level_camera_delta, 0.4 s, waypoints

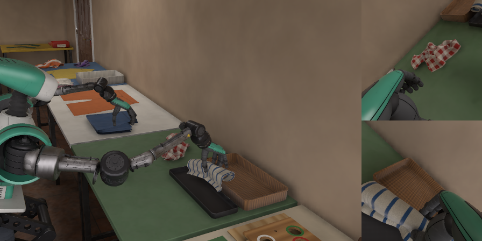R 143 669 1326, 0 100 1, 82 -1 57, 16, tips 16 22 125, 20 54 126, 4 51 125, -12 49 123, -28 90 109. L -267 631 1717, -1 100 0, -96 -1 -29, 72, tips 15 -3 125, 21 -90 125, 4 -90 125, -13 -91 122, -28 -92 108. Base. Camera 768, 1 33 94, 100 -3 0

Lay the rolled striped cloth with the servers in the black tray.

R486544494500500500486t499517496i500490497m500497498r500497498l500500500 L500500500500500500499t500500500m500500500r500500500l501500500 B500500500
